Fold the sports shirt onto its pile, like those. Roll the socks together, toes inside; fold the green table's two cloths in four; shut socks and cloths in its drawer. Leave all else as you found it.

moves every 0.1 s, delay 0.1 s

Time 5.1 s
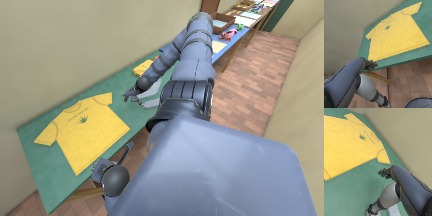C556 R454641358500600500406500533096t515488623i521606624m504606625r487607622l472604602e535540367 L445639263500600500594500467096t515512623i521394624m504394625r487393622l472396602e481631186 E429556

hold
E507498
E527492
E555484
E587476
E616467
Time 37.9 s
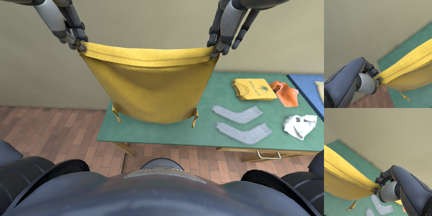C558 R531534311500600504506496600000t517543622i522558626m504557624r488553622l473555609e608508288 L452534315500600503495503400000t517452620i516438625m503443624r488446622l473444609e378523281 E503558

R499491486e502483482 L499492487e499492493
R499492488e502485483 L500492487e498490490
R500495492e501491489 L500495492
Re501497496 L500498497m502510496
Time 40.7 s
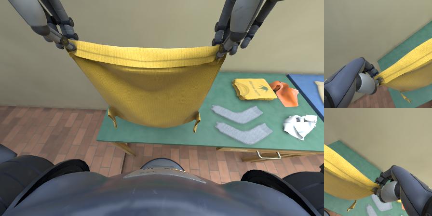C558 R531530304500600504506496600000t517543622i522558626m504557624r488553622l473555609e609500279 L451530309500600503495503400000t517452620i516438625m504443625r488447622l473445609e377518277 E503558

hold
hold
hold
hold
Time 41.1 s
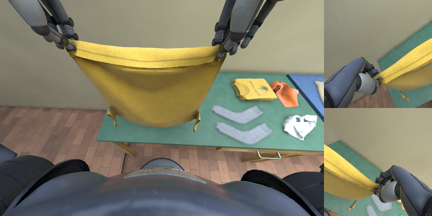C558 R531530304500600504506496600000t517543622i522558626m504557624r488553622l473555609e609500279 L451530309500600503495503400000t517452620i516438625m504443625r488447622l473445609e377518277 E503558

hold
hold
hold
hold
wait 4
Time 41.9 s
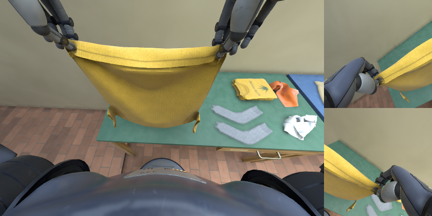C558 R531530304500600504506496600000t517543622i522558626m504557624r488553622l473555609e609500279 L451530309500600503495503400000t517452620i516438625m504443625r488447622l473445609e377518277 E503558

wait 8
R500495498e500496496 L500495498
R500490496e500492491 L500490496
R500488495e500491490 L500487495
R500488495e500491490 L500487495e501491495
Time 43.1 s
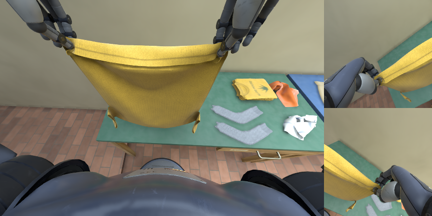C558 R531528303500600504506496600000t517543622i522558626m504557624r488553622l473555609e609498277 L451528308500600503495503400000t517452620i516438625m504443625r488447622l473445609e378517277 E503558

R500488496e499493493 L500488496e501490493
R500489496e499495495 L500489496e501491494
R500492494 L499493494e501493494
R499496492 L499496492e499495492
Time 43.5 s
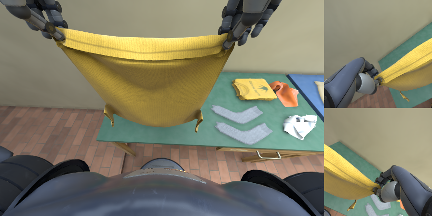C558 R531523302500600504506496600000t517543622i522558626m504557624r488553622l473555609e608495274 L451523306500600503495503400000t517452620i516438625m504443625r488447622l473445609e378514275 E503558

R499498490 L499498490e498496491
R499498489 L500498490e498496492
R500497489 L500498490e499496494
R500498491 L500498491
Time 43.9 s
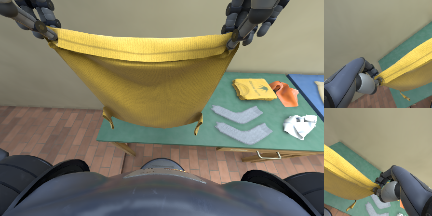C558 R531522298500600504506496600000t517543622i522558626m504557624r488553622l473555609e608494273 L451522302500600503495503400000t517452620i516438625m504443625r488447622l473445609e378512272 E503558

R500499495 L500498494
hold
hold
hold
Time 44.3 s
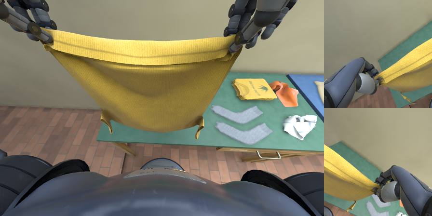C558 R530522295500600504506496600000t517543622i522558626m504557624r488553622l473555609e608493272 L451521300500600504495504400000t517452620i516438625m504443625r488447622l473445609e378511271 E503558

L500500500
hold
hold
hold
